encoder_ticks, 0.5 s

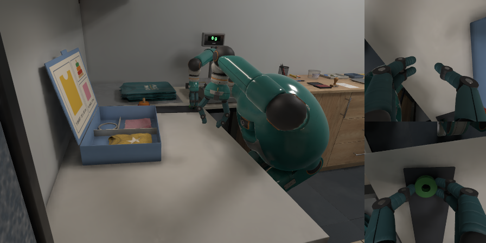R joints 100 126 -50 144 117 -81 -37, 325 -325 783, 0 1 -100, 7 100 1, 35, tips 0 -26 145, 12 26 146, -12 25 146. L joints 139 78 -60 124 -62 105 55, 409 170 901, 9 1 -100, 88 -47 7, 35, tips 0 27 145, 12 -26 146, -12 -26 146. Torso joints 223. Base. Camera 732 903 1243, -25 -88 -40, -97 26 4
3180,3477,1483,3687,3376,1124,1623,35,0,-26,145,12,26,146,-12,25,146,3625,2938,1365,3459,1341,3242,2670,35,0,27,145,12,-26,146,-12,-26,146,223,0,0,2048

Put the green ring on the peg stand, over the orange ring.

3198,3435,1547,3616,3419,1037,1621,20,0,-15,141,12,17,144,-12,16,144,3625,2937,1365,3459,1340,3242,2670,35,0,28,145,12,-26,146,-12,-26,146,223,0,0,2048
